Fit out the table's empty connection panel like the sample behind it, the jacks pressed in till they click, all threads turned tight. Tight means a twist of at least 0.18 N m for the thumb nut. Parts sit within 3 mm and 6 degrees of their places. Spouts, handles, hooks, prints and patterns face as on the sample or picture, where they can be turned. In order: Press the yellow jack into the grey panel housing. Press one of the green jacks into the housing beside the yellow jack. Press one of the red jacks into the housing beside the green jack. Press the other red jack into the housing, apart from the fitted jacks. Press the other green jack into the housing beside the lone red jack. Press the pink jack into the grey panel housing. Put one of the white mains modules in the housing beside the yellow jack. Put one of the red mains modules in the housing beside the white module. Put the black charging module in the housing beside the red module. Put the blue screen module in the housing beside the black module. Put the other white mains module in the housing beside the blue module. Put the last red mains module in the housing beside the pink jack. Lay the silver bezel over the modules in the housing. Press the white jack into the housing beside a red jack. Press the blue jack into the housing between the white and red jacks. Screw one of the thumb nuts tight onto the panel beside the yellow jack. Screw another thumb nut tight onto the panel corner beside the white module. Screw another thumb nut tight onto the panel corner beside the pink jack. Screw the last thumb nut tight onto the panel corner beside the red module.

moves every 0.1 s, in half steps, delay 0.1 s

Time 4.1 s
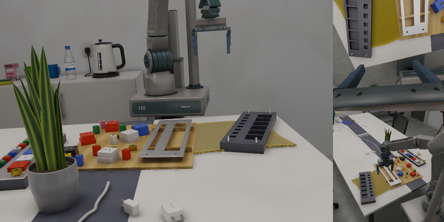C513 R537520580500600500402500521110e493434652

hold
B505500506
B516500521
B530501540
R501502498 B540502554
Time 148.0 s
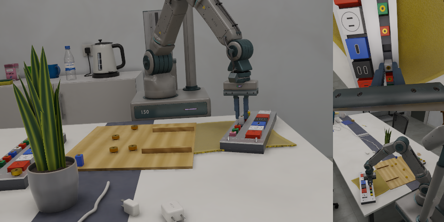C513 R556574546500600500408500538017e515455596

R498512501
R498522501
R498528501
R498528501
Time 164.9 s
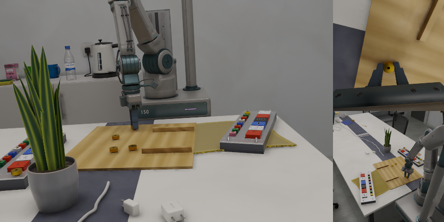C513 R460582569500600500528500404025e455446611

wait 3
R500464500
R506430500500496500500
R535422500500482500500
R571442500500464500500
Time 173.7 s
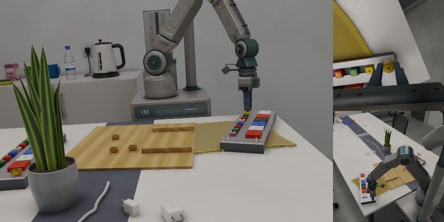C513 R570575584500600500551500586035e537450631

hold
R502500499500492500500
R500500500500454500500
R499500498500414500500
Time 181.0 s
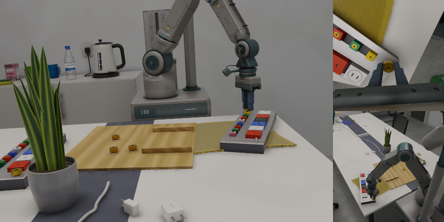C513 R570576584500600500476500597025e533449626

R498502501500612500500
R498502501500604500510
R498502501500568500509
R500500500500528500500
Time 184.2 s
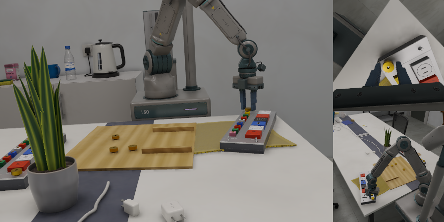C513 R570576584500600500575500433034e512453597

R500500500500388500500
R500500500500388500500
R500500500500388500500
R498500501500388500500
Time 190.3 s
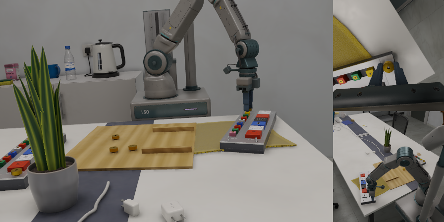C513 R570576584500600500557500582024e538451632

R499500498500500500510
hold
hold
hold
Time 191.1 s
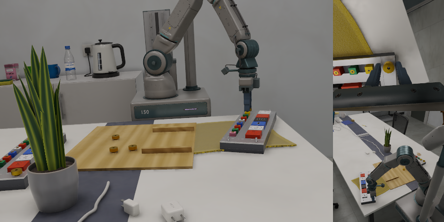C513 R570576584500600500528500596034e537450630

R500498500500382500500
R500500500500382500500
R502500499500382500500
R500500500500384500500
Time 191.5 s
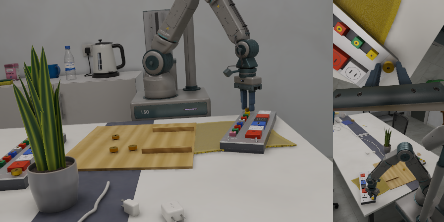C513 R570576584500600499447500585034e532449624

R500500500500384500500
R500500500500384500500
R500500500500382500500
R500500500500382500500
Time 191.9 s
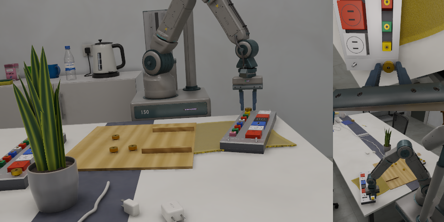C513 R570576584500600499402500519034e527448618

R498500501501384502500
R500500500501384502500e475504463
R500500500500384500500
R500500500500384500500
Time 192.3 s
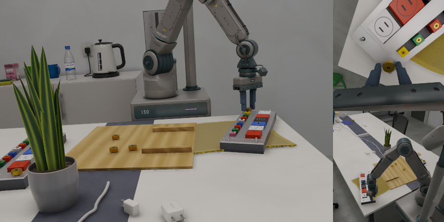C513 R570576584500600500420499441034e523449612

R501500502500382500500
R500500500500382500500
R498500499500384500500
R498500501500384500500
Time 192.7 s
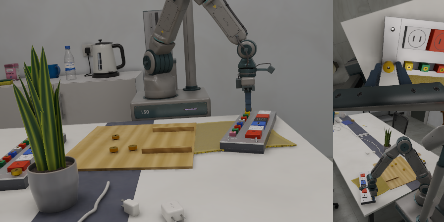C513 R570576584500600500489500401034e518450605

R501500502500384500500
R500500500500382500500
R500500500500408500466
R500498500500452500500
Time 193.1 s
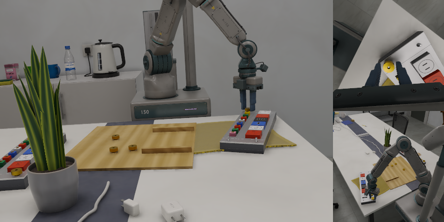C513 R570576584500600500565500424029e513452598

hold
hold
hold
hold
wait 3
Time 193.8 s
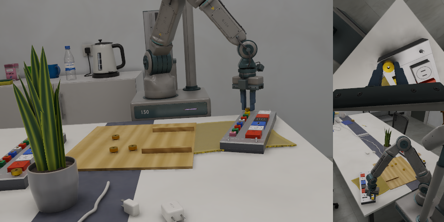C513 R570576584500600500573500432025e512453597

R501498502
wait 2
R501498502500540500500
R501500502500582500500
R501500502500604500500
R501500502500606500500
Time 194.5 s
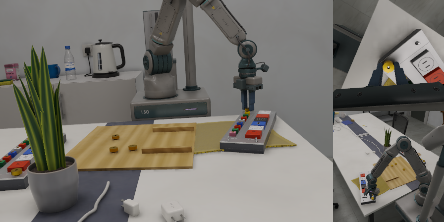C513 R570576584500600500545500411025e513452599

R501500502500608500500
R501500502500610500500
R501500502500610500500
R501498502500612500500
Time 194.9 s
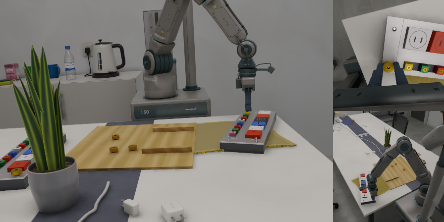C513 R570576584500600500474500403025e518450605

R501498502500614500500
R500498500500608500500
R500498500500574500500
R501498502502538499500
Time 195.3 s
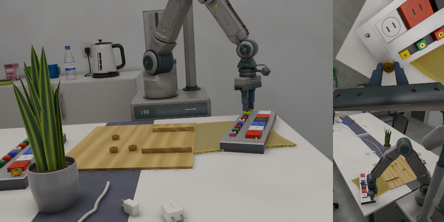C513 R570576584499600500419499442026e522449611

hold
hold
R501500502499550498500
R501500502499596498500
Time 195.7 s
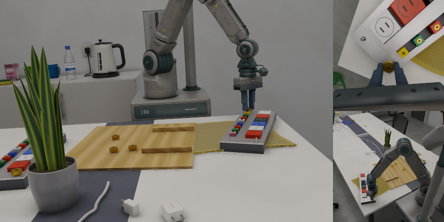C513 R570576584500600500414500449024e523449612

R499500502500620500500
R501500502502618499500
R501500502502584499500
R500500500500544500500
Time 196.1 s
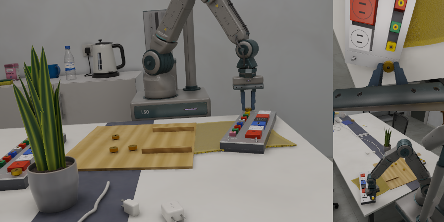C513 R570576584500600500401500517025e526448616

hold
hold
R500500500500556500500
R500500500500602500500
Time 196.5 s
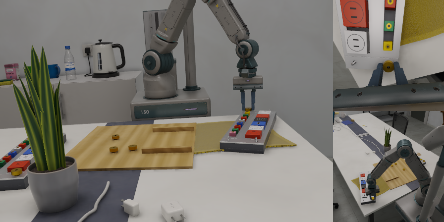C513 R570576584500600500403500526025e527448618

R500500500500626500500
R498500501499620498500
R498500501500580500500
R498500499500538500500
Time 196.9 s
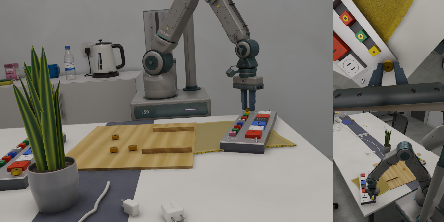C513 R571576584500600500447501585026e531449623

hold
R496500499500510500500
R496500499500510500510
R496500499500508500509
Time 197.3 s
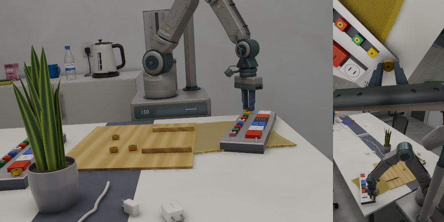C513 R571576584500600500453500588028e531449623

hold
hold
hold
hold
R498474499500484500500
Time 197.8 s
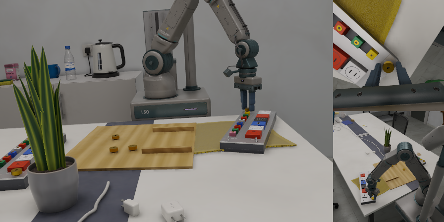C513 R570576584500600500456500590034e531449623

R490452493500466500506
R463446473500450500500
R435462454500440500500
R414478439500434500500
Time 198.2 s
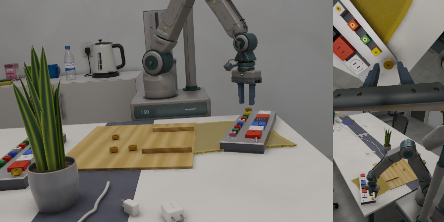C513 R567569582500600500438500579040e525445624

R407490435500432500500
R405498436500432500500
R406500433500432500500
R406500433501432502500
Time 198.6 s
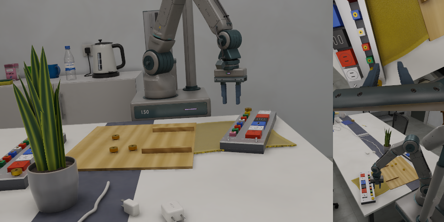C513 R547566568501600500407501537040e511442616

R406500433499432502500
R407500435498432501500
R404500434500432500500
R404500434500430500500
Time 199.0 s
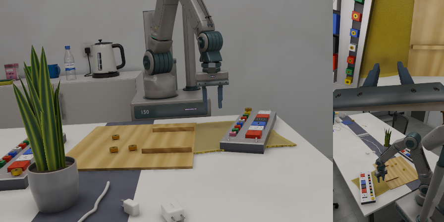C513 R530566556500600500400500496040e504443611

R406500433500430500500
R407500435500432500500
R406500433501432502500
R407500435499432502500
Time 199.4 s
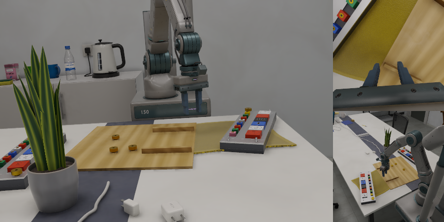C513 R511566543500600500413501450040e494445603

R407500435498432501500
R405502436500432500500
R404504434500432500500
R406508433500432500500
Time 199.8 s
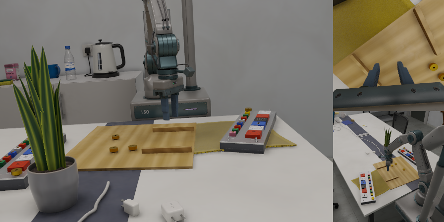C513 R492566529500600500446500416040e482450595

R408514435498432501500
R414522439498434501500
R422526445500440500500
R438524457500452500500
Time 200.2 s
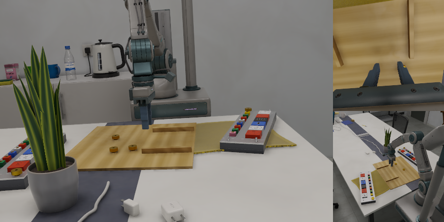C513 R473569516500600500491500400040e469458586

R456518469498466501500
R477510486498482501500
hold
hold
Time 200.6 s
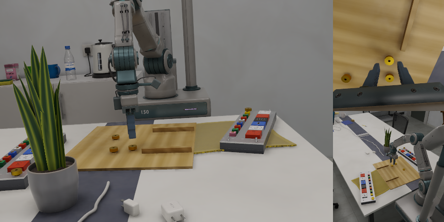C513 R463573509500600500517500401040e462464582

R502498499
R502502499
R502518499
R500534500
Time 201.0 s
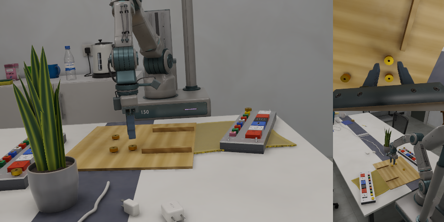C513 R464573509500600500517500401040e462464582

R500538500
R500532500
R500524500
R500516500
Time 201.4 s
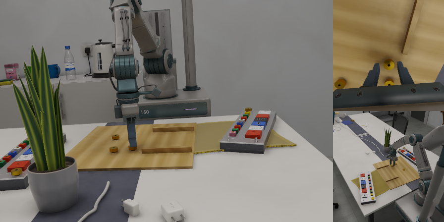C513 R464580509500600500517500401040e462467579

R500510500
hold
R500500500
R500498500500498500460
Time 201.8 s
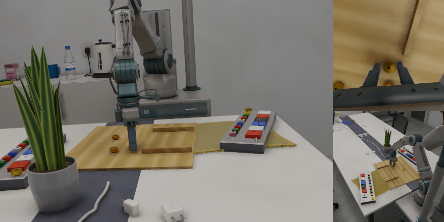C513 R464582509500600500517500401040e462469578

hold
R500500500500500500500
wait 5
R500502500
hold
hold
R500464500
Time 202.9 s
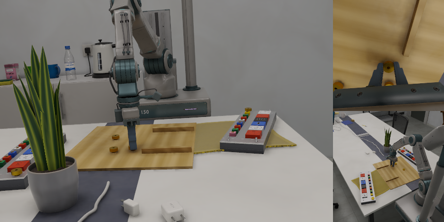C513 R464582509500600500517500401024e462469578

R505430503500498500500
R532420518500490500500
R566442535500482500500
R590468547500472500500
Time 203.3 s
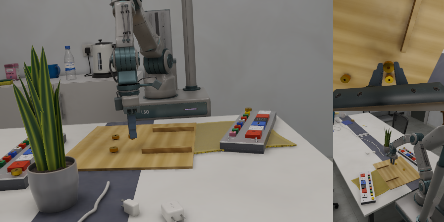C513 R466571510500600500520500402024e463463583

R598484553500466500500
R601496556502462499500
R603500556502462499500
R603500556500462500500
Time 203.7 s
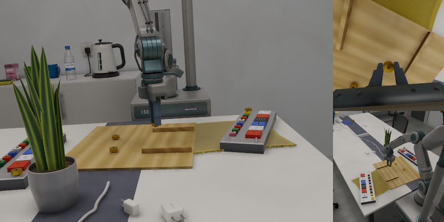C513 R485567521500600500541500409024e470455589

R603500554500460500500
R603500554500460500500
R601500554500462500500
R601500556500462500500
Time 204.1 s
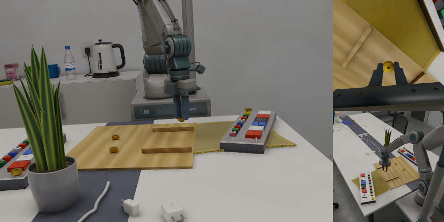C513 R506567532499600500565500424024e478451593

R601500556502462499500
R601500554502462499500
R603498554501462498500
R603498554499462498500
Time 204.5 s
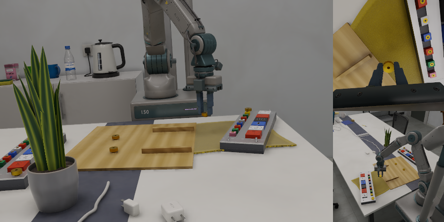C513 R527567543499600500583501444024e486450594

R601500554500462500500
R601500554500462500500
R601500554500462500500
R603500554500462500500
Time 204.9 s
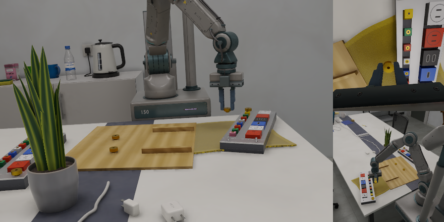C513 R547567554499600500595501468024e494451594

R603500554500462500500
R603502554501462498500
R601504554501462498500
R594508552500462500500
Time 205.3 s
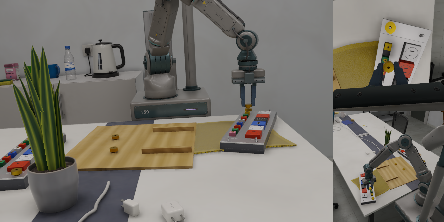C513 R568567565500600500600500495024e505454592

R587508548500466500500
R569508538500474500500
R549506525499482498500
R525502514499490498500
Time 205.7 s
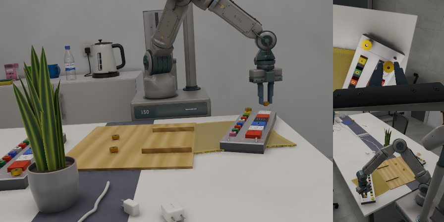C513 R586569575499600500598501518024e516460590

hold
R500500500
hold
hold
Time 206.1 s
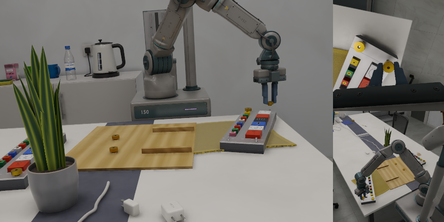C513 R589569577500600500597500523024e518461590

R500508500
R500514500
R500518500
R498512499
